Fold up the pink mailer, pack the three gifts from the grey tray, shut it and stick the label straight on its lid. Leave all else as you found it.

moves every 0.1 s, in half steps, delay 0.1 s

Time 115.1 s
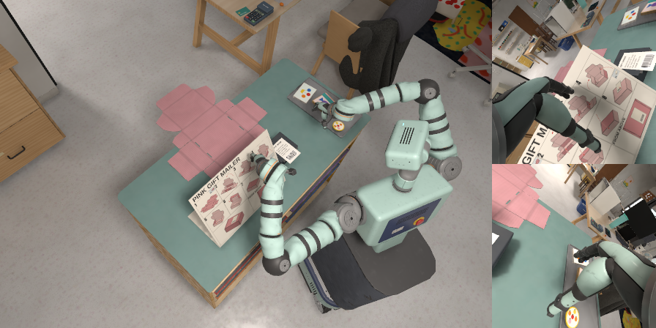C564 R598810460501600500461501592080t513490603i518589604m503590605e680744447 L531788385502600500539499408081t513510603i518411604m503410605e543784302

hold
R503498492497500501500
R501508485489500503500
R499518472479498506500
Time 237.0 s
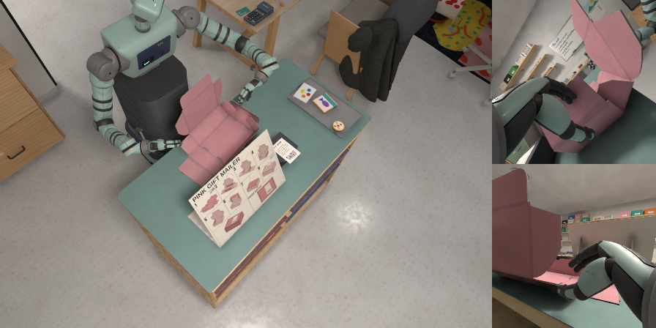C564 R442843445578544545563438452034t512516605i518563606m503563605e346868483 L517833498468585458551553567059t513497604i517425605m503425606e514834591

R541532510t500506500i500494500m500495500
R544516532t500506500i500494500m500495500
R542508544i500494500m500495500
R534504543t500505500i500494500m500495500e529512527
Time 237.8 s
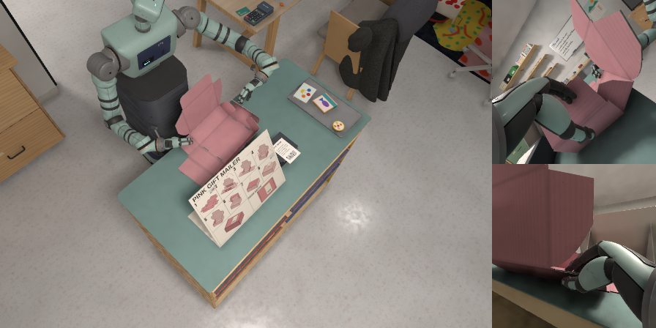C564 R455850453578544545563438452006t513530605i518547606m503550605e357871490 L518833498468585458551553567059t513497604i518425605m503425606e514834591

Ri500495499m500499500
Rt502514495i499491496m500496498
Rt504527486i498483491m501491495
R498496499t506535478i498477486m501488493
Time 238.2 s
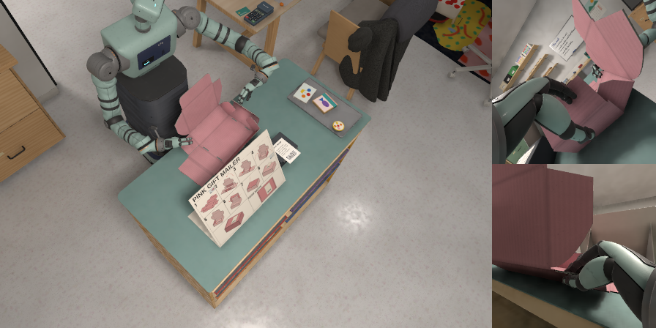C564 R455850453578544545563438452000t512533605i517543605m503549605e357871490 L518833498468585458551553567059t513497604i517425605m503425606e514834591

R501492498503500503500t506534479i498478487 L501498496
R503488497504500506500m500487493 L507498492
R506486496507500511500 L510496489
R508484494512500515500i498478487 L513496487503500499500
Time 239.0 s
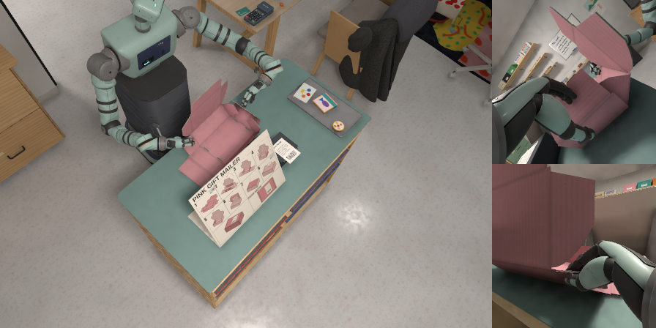C564 R458846451569551552572459445000t511535604i518542605m504548605e356867478 L522833494468585459552552568059t513497604i518425605m503425606e515831585

R503492497509500511500 L506496496501500498500
hold
R497496501
hold
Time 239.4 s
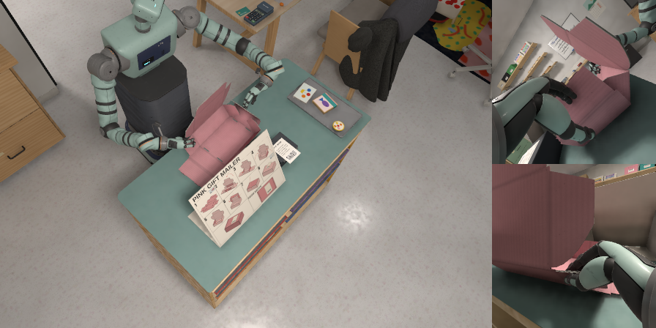C564 R459846450565553555575467443000t511535604i518542605m504548605e357864473 L523833493469586459552552568059t513497604i517425605m503425606e515830584

R500496500501500503500 L496498501
R502494501507500511500t508533479 L493498496
R502492501513500517500 L489496490500502500500
R499490502520500523500e508476465 L482496485
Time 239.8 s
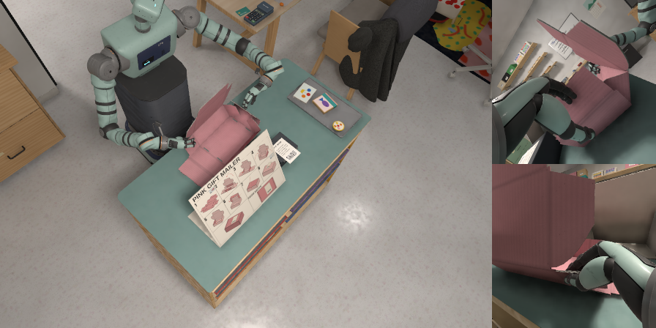C564 R459845450562554557577473442000t511535604i518542605m504548605e357863471 L523833492469586459552552568059t513497604i517425605m503425606e515831583

R497488503523502527500 L471496486500502500500
R494490506522502528500 L466496489501502498500
R491492508522502528500 L464498488503502497500i501500500
R491492508522502528500 L461500489503502497500
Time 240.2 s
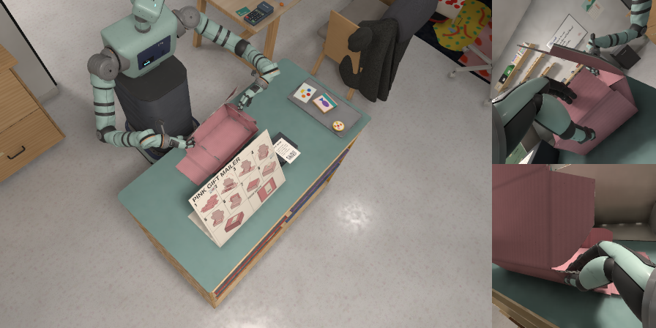C564 R458844451552556565579499438000t511535604i518542605m504548605e357857463 L517833489469586460554551567059t513497604i517425605m503425606e515831582

R491494508524502529500t509533480 L461502489503502497500
R493496508523502527500 L466506489503502497500
R493496508518502521500 L468508487503502497500e491512482
R496496505513500517500t510533479i498479488m500485492 L472512489503502497500i499500500m500498499
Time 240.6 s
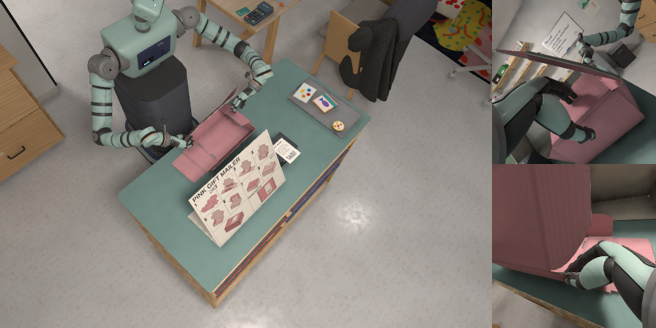C564 R457843452542554573575524439000t511535604i517542605m504549605e356849454 L509834486470588463556548568059t513497604i518425605m503426605e514832580

R497496503510500514500 L480516489
R499496502508500509500 L488516492503500499500
R502498501507500504500t512534479i498481489 L493518496m501498501
L493514496
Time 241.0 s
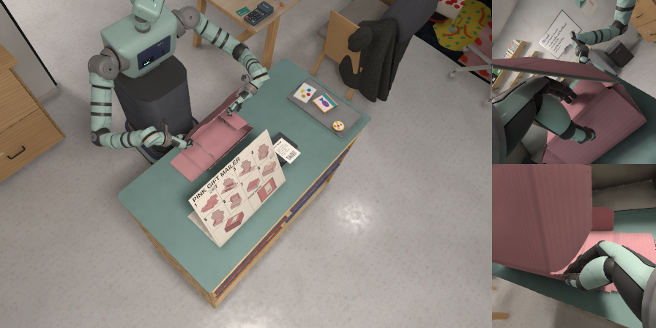C564 R456844453538552576572534440000t509534604i517540604m504550605e357845451 L506837484471589464557546568060t513497604i518424605m503424604e512835578

L495512496
L501512503i500502500m500500502
L507514511
Rt514534479i498483490m501483491 L512514515
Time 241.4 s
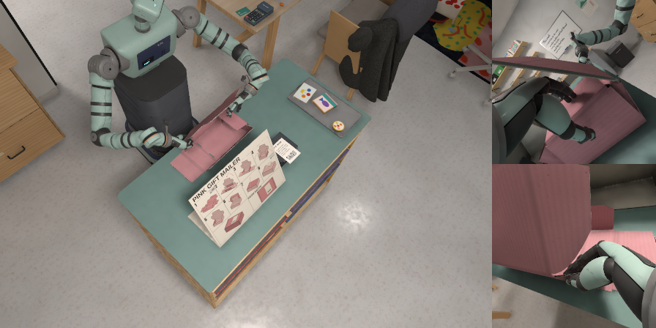C564 R456844453538552577572535440000t508534604i517540604m503550605e357845451 L506838484470588464556547568062t513497604i518423605m504421604e512836578

L512514515i500504501m500505502
L509512511m500509501
Rt517535478 Li500507501m500513501
Li500509501m500516500
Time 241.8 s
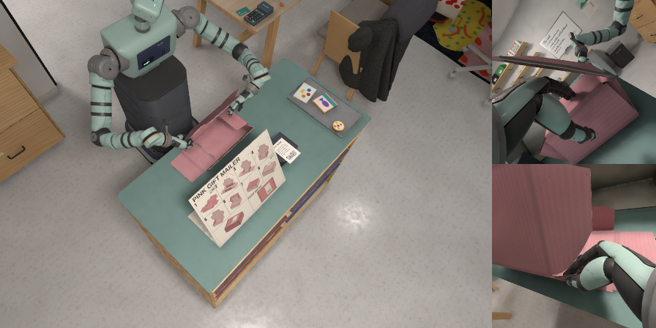C564 R456843453539551577572535440000t507534603i517538604m501551605e357845451 L507839486470588463556547568067t513497604i518420605m503414606e512836580

Li500510501m500518500
Li500511501m500519500
Li500511500m500520499
Rt519535477i498485491 Li500511500m501520499
L505510504i500511500m501521498
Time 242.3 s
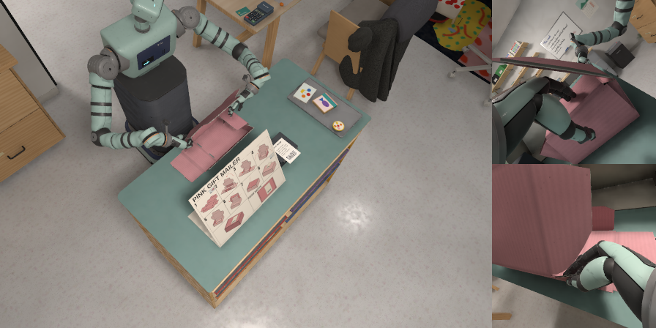C564 R456843453539551577572535440000t507534603i517539604m501551605e357845451 L507839486470588463556548568064t513497604i518422605m503418605e512836580

L510498501505504497500m501520498
L518486502505506497500m500519498
L536484512
L550484521i500497500m500505499
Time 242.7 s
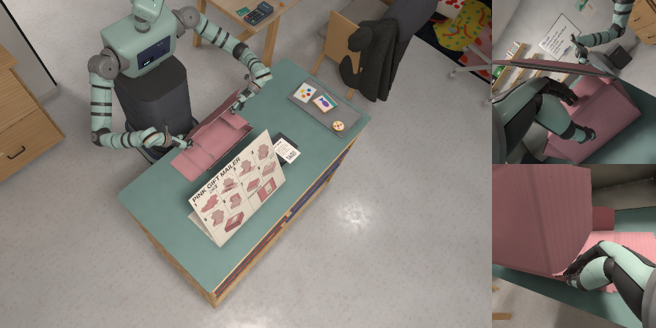C564 R457843453539551577572535441000t508534604i518539604m501550605e357845451 L509837486469588465558547567051t513497604i518432605m504434604e513834579

L549488525501500498500i500493500m500490502
L542496525i500493500m500486502
Rt519536476 L528506518m500488501
L514514509m500494500
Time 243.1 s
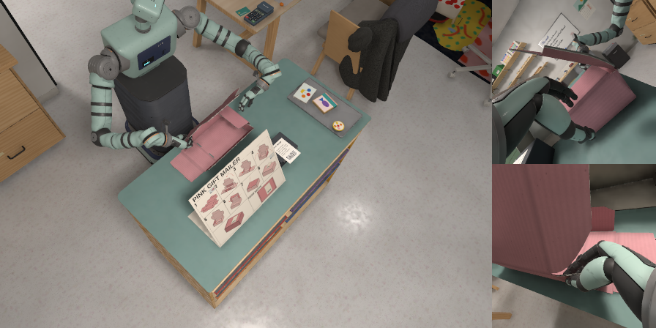C564 R456843453538551577572535441000t508534604i518539604m501550605e357845451 L520836491470589466559546567055t513497605i518427605m504431605e515830580

L503520503i500499500
L498522499
L496518499
L494514498
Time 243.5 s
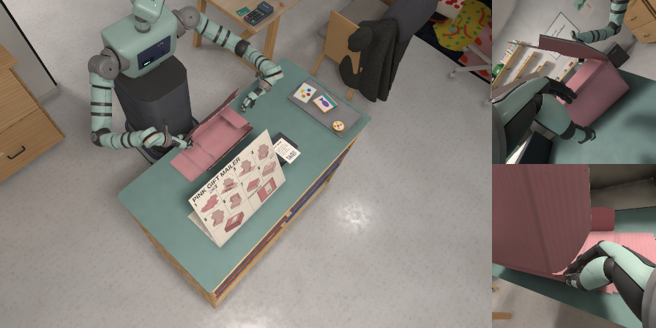C564 R456843453538551577572535441000t508534604i518539604m501550605e357845451 L522840492470589466559546567059t513497604i518425605m504425605e515831581

L496508499
hold
hold
Rt519536476m503482490
L499496502t500502500i500497500m500497500
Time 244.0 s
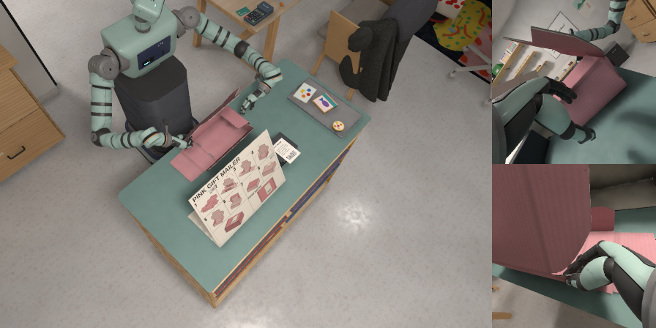C564 R456843453538551577572535441000t508534604i518539604m501550605e357845451 L521843491470589466559546567059t513497604i518425605m504425605e514832580

L503490499503492503500t500508500i500492500m500491500
Ri498483490m500482488 L505486497508482507500t500512499i500491500m500488500
L506482496511476512500
L508478494512472515500i500495499m500495500
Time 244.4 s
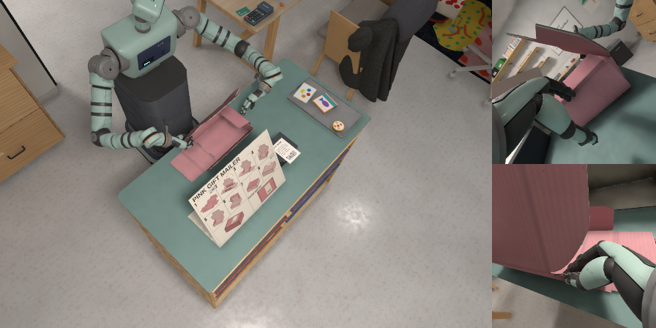C564 R456843453538551577572535441000t511534604i518540604m505549605e357845451 L522841491470589467553545572074t513504604i518417605m503417605e515832581

L510476495513468513500
L508478494515468513500
L508478494514468515500i500499500
L508478494512468515500
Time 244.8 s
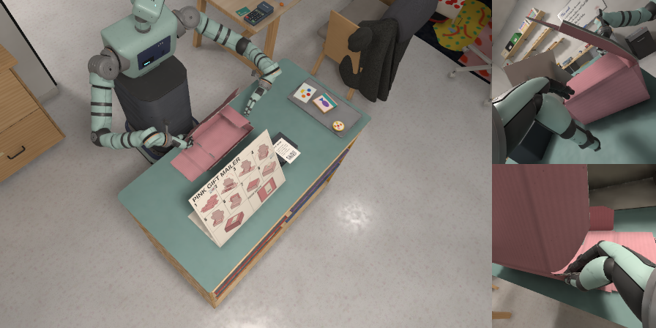C564 R456843453538551577572535441000t511534604i517540604m505549605e357845451 L524837489468589469530541586081t513509604i518413605m503412605e516829584

Ri499484491m499482489 L509478492512470515500
L506480489513472517500
L504484482512472521500
L501488477513474523500
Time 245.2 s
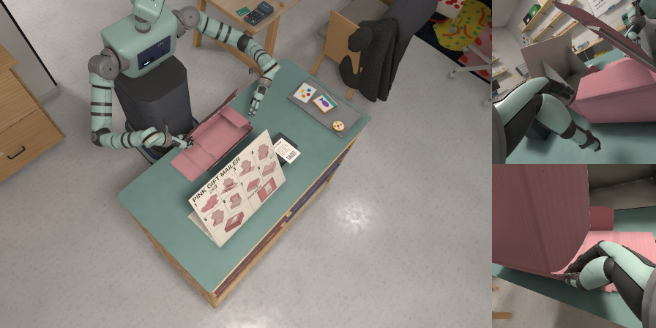C564 R456843453538551577572535441000t510534604i517540604m505549605e357845451 L526833487464588470505534594081t513509604i518412605m503412605e518826585

L498490474513476525500
L494490473513478525500
L494490473511478525500
Ri499485492 L496490473510478527500
